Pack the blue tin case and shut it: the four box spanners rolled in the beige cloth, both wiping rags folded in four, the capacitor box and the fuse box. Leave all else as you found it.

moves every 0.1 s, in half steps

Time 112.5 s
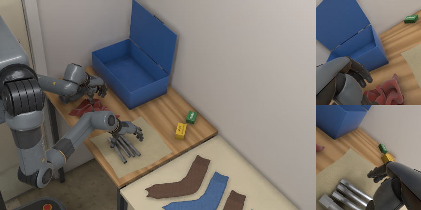C545 R486849541500600500582500557096t517487622i529606623m506607625r482607621e419789452 L454828582500600500439500421040t517482624i526425625m506424624r485425621e349787578

R500506498
R500512498
R500518498500500498500
R502522498
R500524500
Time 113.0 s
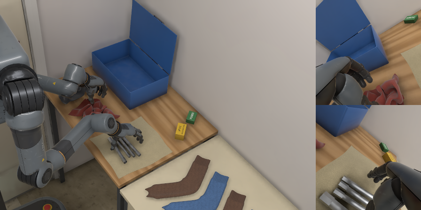C545 R486852541501600500582499557096t517487622i529606623m506607625r482607621e419789453 L454828582500600500439500421040t517482624i526425625m506424624r485425621e349787578

R500522500500500498500e506500499
R500518498e511500494
R500512498e512498492
R500506498
R502502500502500500500
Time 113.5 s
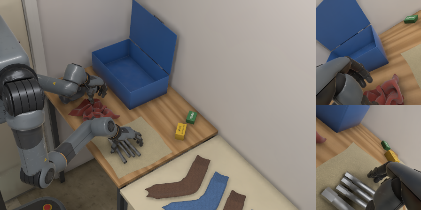C545 R486857541502600501582498557096t517487622i529606623m506607625r482607621e421789452 L454828582500600500439500421040t517482624i526425625m506424624r485425621e349787578

hold
hold
Rt500504501i500497501m500496500r500496500
R502498500t500509502i499491501m500490500r501491500
R504498503t500510501i499489501m500488500r501488500
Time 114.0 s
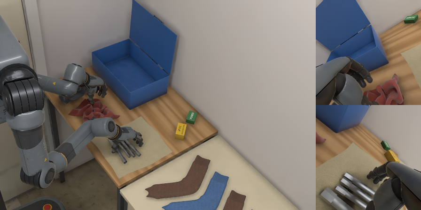C545 R487857541501600501582498557091t517493623i528599625m506601624r483601621e421789452 L454828582500600500439500421040t517482624i526425625m506424624r485425621e349787578

R506500503t500512501i499488500m500488500r501489500
R506500503t500499500i499489500m500488500r501488500
R505500505t500504500i500498500m500499500r501494500
R503500505t500508500i500498500m500499500r500495500
R504500503
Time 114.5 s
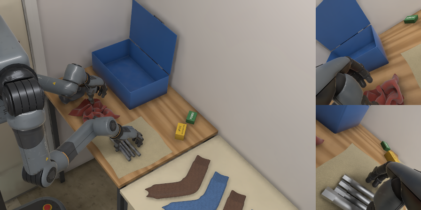C545 R488857542501600501582498557071t517503624i527590625m506592625r484588621e422789453 L454828582500600500439500421040t517482624i526425625m506424624r485425621e349787578

R504500503t500507500i500498500
R506500503t500506500i500497500m500497500r500497500
R506500503t500505500i500496500m500496500r500496500
R505500505t500505500i500496500
R505500505t500505500i500496500m500496500r500496500
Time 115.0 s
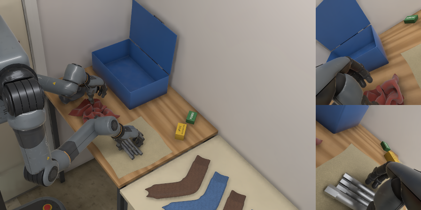C545 R489857543501600501582498557061t517509624i527585625m506588625r484584621e423789454 L454828582500600500439500421040t517482624i526425625m506424624r485425621e349787578

R506498503t500497500i500501500m500499500r500503500
R504498503
R504500503t500494499
R504502503t500498500
R504500503
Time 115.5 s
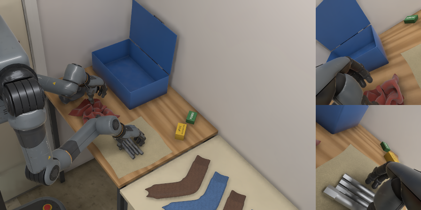C545 R491857544501600501582498557064t517506624i527586625m506586625r484587621e424789455 L454828582500600500439500421040t517482624i526425625m506424624r485425621e349787578

Rt500501500
hold
hold
R498484498
R496466497
R496460499
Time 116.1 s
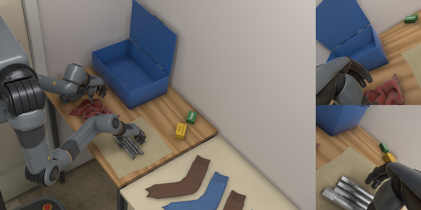C545 R491853544502600502582498557063t517507623i527586625m506586625r484587621e424789454 L454828582500600500439500421040t517482624i526425625m506424624r485425621e349787578

R498464500
R500478500
R500492500
hold
hold
